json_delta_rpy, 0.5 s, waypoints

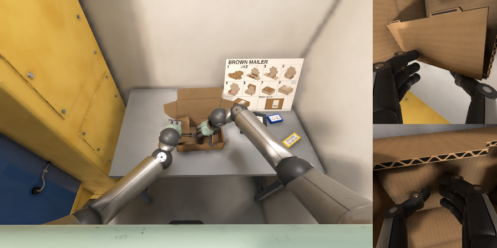R 602 -97 874, 23 17 -96, -8 98 16, 14, tips 0 -17 145, 23 16 147, 0 15 147, -23 15 147. L 579 58 936, 62 -1 -78, -78 11 -62, 50, tips 0 35 145, 23 -34 147, 0 -33 147, -23 -33 147. Base. Head 0 54. Camera 121 1 1644, 58 0 -81, 0 -100 0

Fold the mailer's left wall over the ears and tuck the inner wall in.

{"right": {"position": {"x": -2.1, "y": -4.6, "z": -15.8}, "rotation": {"roll": -0.9, "pitch": -0.2, "yaw": 0.1}, "grip": 0.14, "thumb": {"thumb_x": 0.0, "thumb_y": -2.5, "thumb_z": 1.7}, "index": {"index_x": 0.0, "index_y": -12.1, "index_z": -3.1}, "middle": {"middle_x": 0.0, "middle_y": 0.4, "middle_z": 0.1}, "ring": {"ring_x": 0.0, "ring_y": 0.3, "ring_z": 0.5}}, "left": {"position": {"x": 5.2, "y": -13.3, "z": -3.8}, "rotation": {"roll": 14.1, "pitch": 2.4, "yaw": -14.7}, "thumb": {"thumb_x": 0.0, "thumb_y": 0.4, "thumb_z": 0.0}, "index": {"index_x": 0.0, "index_y": 1.4, "index_z": -0.1}, "middle": {"middle_x": 0.0, "middle_y": -0.1, "middle_z": -0.1}, "ring": {"ring_x": 0.0, "ring_y": 0.4, "ring_z": 0.0}}, "base": {"forward": -0.1, "left": 0.0, "turn_left": 0.0}, "head": {"pan": -0.1, "tilt": 0.0}}
